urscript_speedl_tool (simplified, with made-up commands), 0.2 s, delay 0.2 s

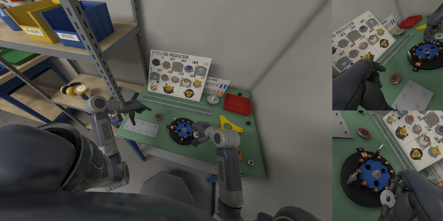R 173 595 260, 1 100 0, -28 0 96, 21, tips 16 21 107, 17 71 108, 6 44 67, -10 41 60, -21 40 54. L -131 516 334, 26 97 -3, -70 17 -70, 72, tips 15 13 123, 15 -105 124, 6 -43 74, -10 -40 66, -21 -39 60. Base. Head 16 54. Camera 643, 0 81 59, 100 0 0

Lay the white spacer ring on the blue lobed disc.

right: speedl(in_tool([0.073, 0.095, 0.053, -0.01, -0.04, -0.04]), a=5)
right: rq_move(239)
right: set_thumb([0.000, 0.000, 0.000])
right: set_index([0.000, 0.000, 0.000])
right: set_middle([0.000, 0.000, 0.000])
right: set_ring([0.000, 0.000, 0.000])
right: set_little([0.000, 0.000, 0.000])
left: speedl(in_tool([-0.002, -0.001, 0.001, 0.00, 0.00, 0.00]), a=5)
left: rq_move(64)
left: set_thumb([0.000, 0.000, 0.000])
left: set_index([0.000, 0.000, 0.000])
left: set_middle([0.000, 0.000, 0.000])
left: set_ring([0.000, 0.000, 0.000])
left: set_little([0.000, 0.000, 0.000])
set_base([0.000, 0.000, 0.00])
set_head([0.00, 0.00])
